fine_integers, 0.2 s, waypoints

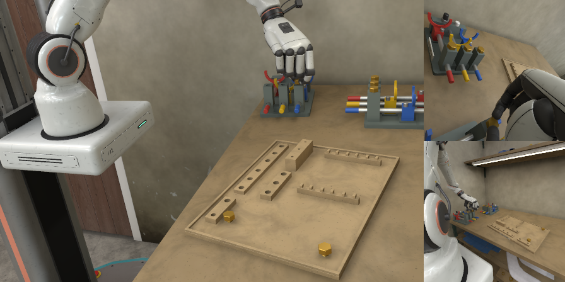R 546 407 98, 1 0 -100, 68 -74 0, 4, tips 24 47 154, 26 82 158, 9 62 91, -14 59 81, -31 58 73. Base. Camera 798 -848 541, -36 83 -42, 93 34 -13
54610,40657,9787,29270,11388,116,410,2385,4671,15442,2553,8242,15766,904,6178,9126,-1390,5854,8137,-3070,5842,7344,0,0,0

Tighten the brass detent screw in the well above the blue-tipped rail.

54726,40821,9787,30839,5694,3,0,2713,6998,14286,3041,5921,14265,904,6376,8987,-1449,5965,8018,-3044,5889,7239,24,8,-4
